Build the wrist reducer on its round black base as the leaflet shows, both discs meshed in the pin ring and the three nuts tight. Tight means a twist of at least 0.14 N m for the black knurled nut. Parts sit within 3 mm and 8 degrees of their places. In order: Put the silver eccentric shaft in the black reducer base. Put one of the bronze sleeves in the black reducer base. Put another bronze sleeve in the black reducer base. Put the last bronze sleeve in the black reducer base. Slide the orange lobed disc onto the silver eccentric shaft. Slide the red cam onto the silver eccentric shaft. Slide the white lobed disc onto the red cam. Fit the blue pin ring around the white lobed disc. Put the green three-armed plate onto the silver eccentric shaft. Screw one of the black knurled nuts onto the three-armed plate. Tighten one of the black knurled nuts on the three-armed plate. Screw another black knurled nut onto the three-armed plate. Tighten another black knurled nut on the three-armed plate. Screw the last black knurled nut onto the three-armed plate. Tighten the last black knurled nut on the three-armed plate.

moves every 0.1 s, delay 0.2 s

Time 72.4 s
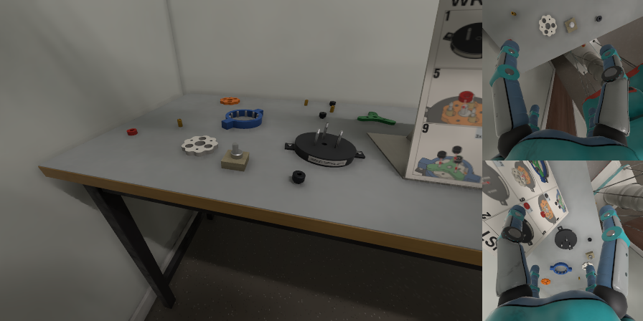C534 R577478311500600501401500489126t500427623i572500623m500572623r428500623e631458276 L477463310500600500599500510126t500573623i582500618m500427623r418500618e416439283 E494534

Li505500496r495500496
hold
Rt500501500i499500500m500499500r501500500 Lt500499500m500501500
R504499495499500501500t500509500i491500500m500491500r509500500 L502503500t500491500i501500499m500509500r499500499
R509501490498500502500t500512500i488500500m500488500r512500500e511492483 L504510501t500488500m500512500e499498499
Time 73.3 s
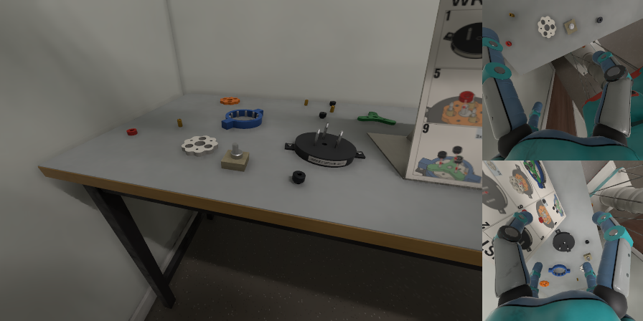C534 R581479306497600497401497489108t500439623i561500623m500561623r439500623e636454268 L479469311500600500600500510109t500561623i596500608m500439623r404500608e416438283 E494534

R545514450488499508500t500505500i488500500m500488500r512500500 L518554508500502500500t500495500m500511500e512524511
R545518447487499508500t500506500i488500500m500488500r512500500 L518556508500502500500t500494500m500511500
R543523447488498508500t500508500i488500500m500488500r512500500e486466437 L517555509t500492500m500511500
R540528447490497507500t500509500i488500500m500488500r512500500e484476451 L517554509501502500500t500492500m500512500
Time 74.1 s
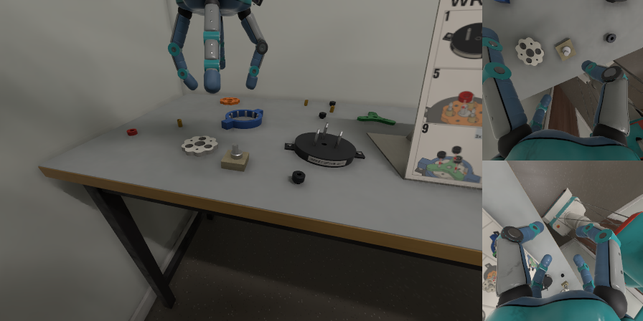C534 R615498265477591465405472489063t500457623i533500623m500533623r467500623e637431214 L494514318499600500600501505065t500544624i596500608m500465624r404500608e427457290 E494534

R508556457499492499500t500512500i495500500m500495500r505500500 L503510501t500487499m500505499
R502559462501492497500t500505500i497500499m500497499r503500499 L501502500t500494499m500503499
R496562466502491495500t500506497i486500495m500486495r514500495 Lt500494498i498500502m500513496r502500502
R490563470504491494500t500504500i499500500m500499500r501500500 Lt500497500i501500500m500501500r499500500
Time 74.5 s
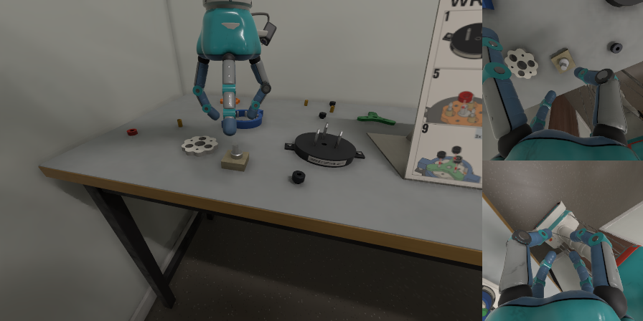C534 R622521245480588458407470482039t500472623i524500623m500524623r476500623e634428210 L497524320500600500600500504041t500530623i596500608m500476623r404500608e430463291 E494534

R486562474505491494500t500506499i494500498m500494498r506500498 L500499500t500497501
R486556477506491495500t500511496i487500494m500487494r513500494 Lt500498501
R487554478506490495500t500500501i504500502m500504502r496500502 Lt500497499m500504499r501500500
R487554477506489496500i508500503r492500503 Lt500490496i498500502m500516493r502500502
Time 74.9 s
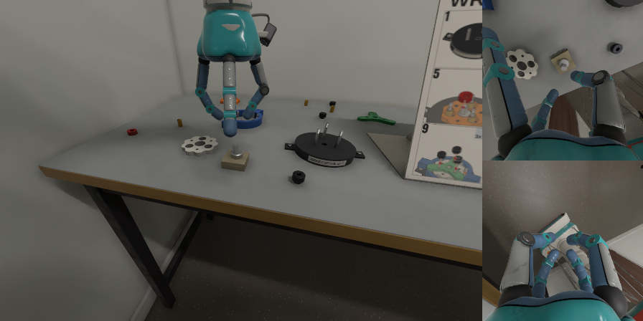C534 R619550231492591460408478468026t500478622i517500622m500517622r483500622e641437223 L497524320500600500600500504031t500525623i596500608m500480622r404500608e430463291 E494534

R488555476506489497500m500511504 Lt500499500i501500499m500501500r499500499
R489559473506488498500m500505501 Lm500494503r497500497
R490562471507486499500 Lm500490504
R491563469508484501500 Li502500498r497500497
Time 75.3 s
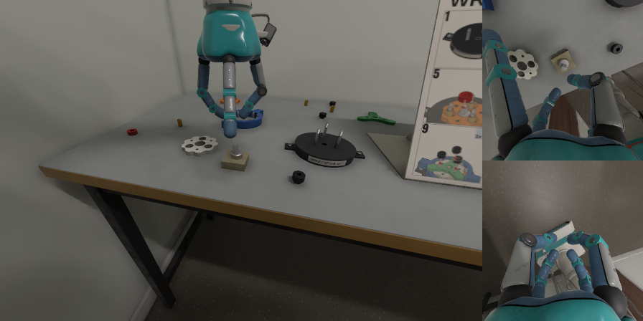C534 R613575221502594467413486453028t500479623i519500623m500520623r481500623e648461237 L497524320500600500600500504017t500518621i594500610m500488619r407500611e430463291 E494534

R492563467508483502500 Lr498500498
R493562465508482503500
R495561463508481504500
R497557464508481505500 Lr498500498
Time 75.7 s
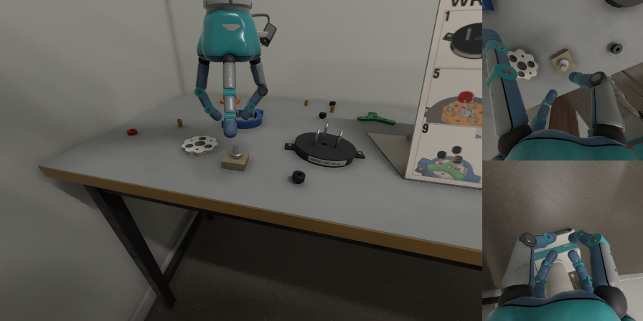C534 R610603208507597478426491433030t500478623i521500623m500521623r479500623e647494236 L497524320500600500600500504030t500522623i595500610m500478623r406500611e430463291 E494534

R498554464508481505500
R500545469507483505500
R501535475506486504500e479526473 Lr498500498
R502524482505490503500e483518480
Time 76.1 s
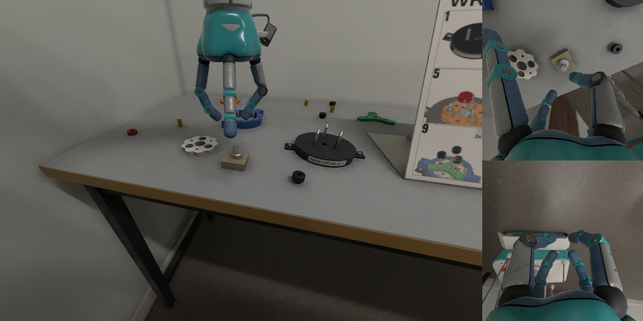C534 R608630192505600492448496415030t500478623i521500623m500522623r479500623e638517221 L497524320500600500600500504031t500522623i595500610m500478623r407500612e430463291 E494534

R501515488503493502500 Lr498500498
R501507493501496501500 Lr495500496
hold
hold
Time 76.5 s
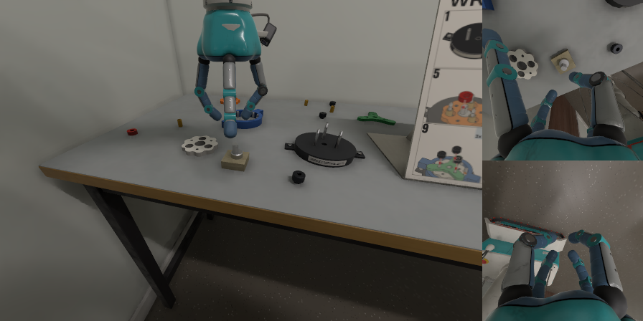C534 R608642184500600500463500407030t500478623i521500623m500522623r479500623e630525212 L497524320500600500600500504031t500522623i595500610m500478623r409500613e430463291 E494534

hold
hold
hold
hold
R500498501 L501498499
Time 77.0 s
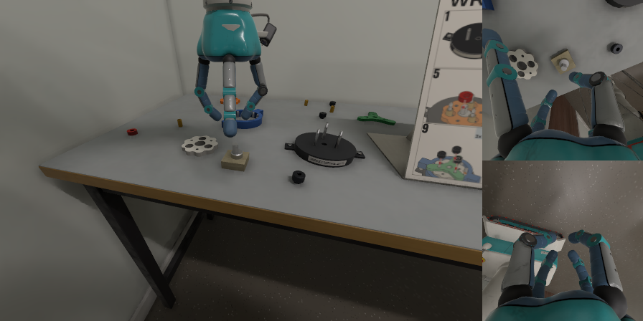C534 R608643183500600500464500407030t500478623i521500623m500522623r479500623e630526211 L497524320500600500600500504031t500522623i595500610m500478623r404500609e430463291 E494534

hold
hold
hold
E507500
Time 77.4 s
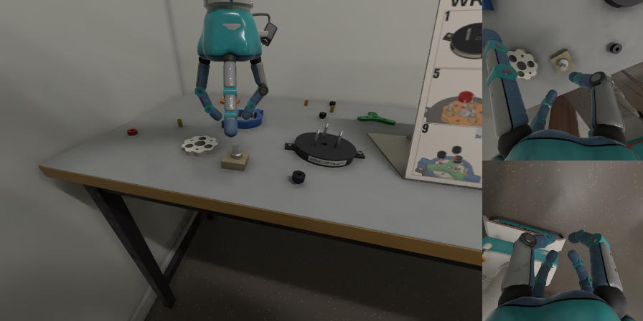C534 R608642183500600500464500407030t500478623i521500623m500522623r479500623e630526211 L497524319500600500600500504031t500522623i595500610m500478623r404500609e430463291 E494534

E529500
E561501
E592501
E612502
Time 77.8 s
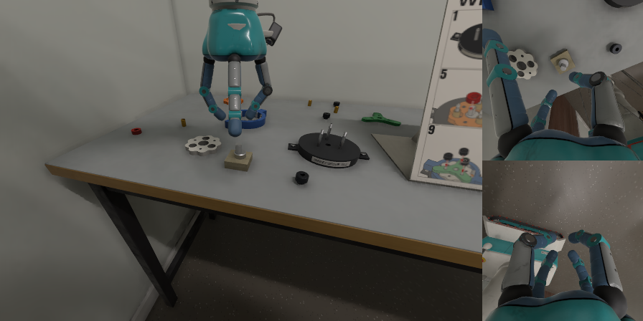C534 R607642179500600500461500408030t500478623i521500623m500522623r479500623e629526207 L501524320500600500600500500031t500522623i595500610m500478623r404500609e433463293 E496534

E614502
E598502
E566501
hold
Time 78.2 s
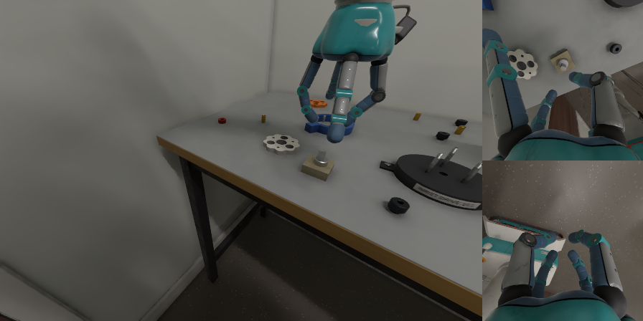C534 R576642139500600500426500433030t500478623i521500623m500522623r479500623e608525154 L539524311500600500591500458031t500522623i595500610m500478623r404500609e467463316 E521534

hold
hold
hold
hold
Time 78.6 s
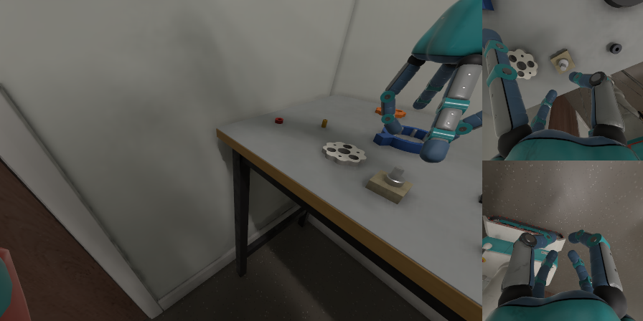C534 R555642124500600500412500452030t500478623i521500623m500522623r479500623e589525132 L557524300500600500579500438031t500522623i595500610m500478623r404500609e488463321 E534534

hold
L499501500501496500500
L499504500501491500500
L499507499500485500500
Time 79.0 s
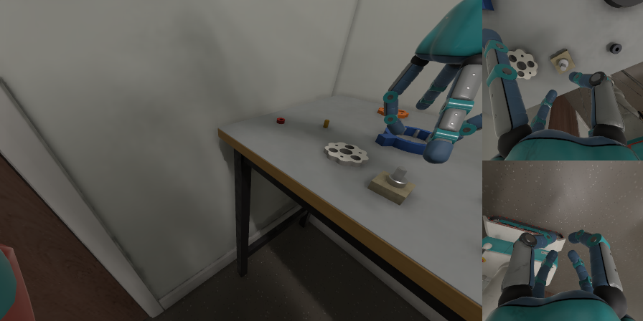C534 R554642124500600500412500452030t500478623i521500623m500522623r479500623e589525132 L558524300500600500578500438031t500522623i595500610m500478623r404500609e488463321 E534534

L499510499500480500500
L499512499500478500500
L499512499500480500500
L499511500500487500500
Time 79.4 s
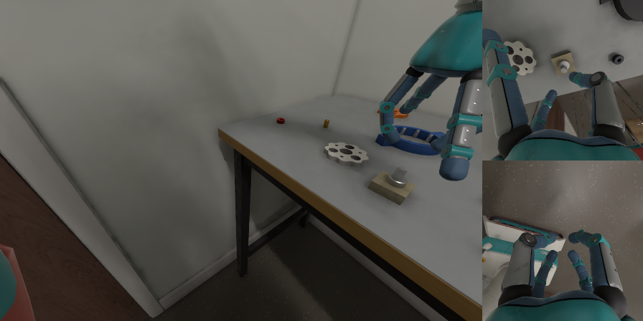C534 R554642124500600500412500452030t500478623i521500623m500522623r479500623e589525132 L557527300500600500590500456031t500522623i595500610m500478623r404500609e488464321 E534534

L499510500500494500500
L499506500
hold
hold
